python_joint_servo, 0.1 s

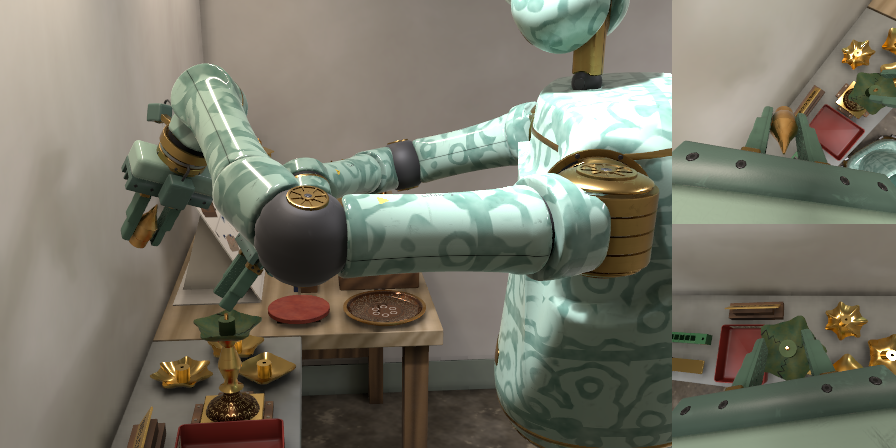R joints 74 26 -76 100 -158 81 22, 567 -30 218, 55 30 -78, 48 -88 0, 44. L joints 97 31 -74 91 -145 102 151, 612 139 377, 54 -9 -84, -70 -60 -39, 29. Torso joints 371. Base. Camera 161 1074 714, 19 -93 -31, -98 -20 -2
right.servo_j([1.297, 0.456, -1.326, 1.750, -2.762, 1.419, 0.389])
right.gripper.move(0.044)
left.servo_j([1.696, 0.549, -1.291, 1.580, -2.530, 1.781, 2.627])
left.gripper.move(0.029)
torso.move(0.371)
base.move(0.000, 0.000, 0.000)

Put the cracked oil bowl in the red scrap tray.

right.servo_j([1.292, 0.456, -1.327, 1.746, -2.765, 1.413, 0.390])
left.servo_j([1.697, 0.549, -1.290, 1.581, -2.530, 1.783, 2.628])
left.gripper.move(0.000)
